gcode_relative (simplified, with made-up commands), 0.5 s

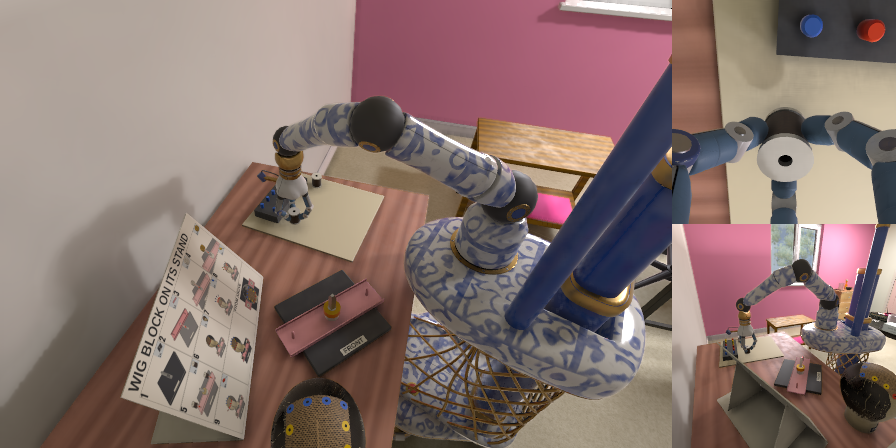R 575 100 64, 0 0 -100, -26 -97 0, 27, tips 0 -21 146, 19 11 146, -19 11 146. Base. Camera 51 697 823, 37 -59 -71, -84 -55 2

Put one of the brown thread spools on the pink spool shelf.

G91 G1 X-72.3 Y93.1 Z17.7 A-0.1 B-0.2 C8.8 S12.6
